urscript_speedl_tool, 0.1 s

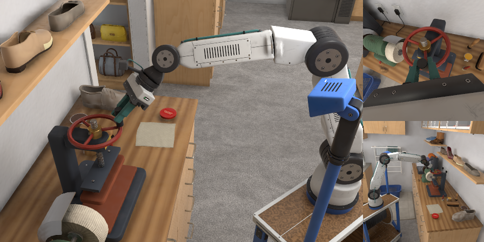R -191 662 896, -66 70 -27, -37 0 93, 22. Camera 1024, 0 61 80, 100 0 0

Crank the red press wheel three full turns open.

speedl(in_tool([0.087, 0.206, 0.086, 0.00, 0.00, 0.00]), a=5)
rq_move(211)
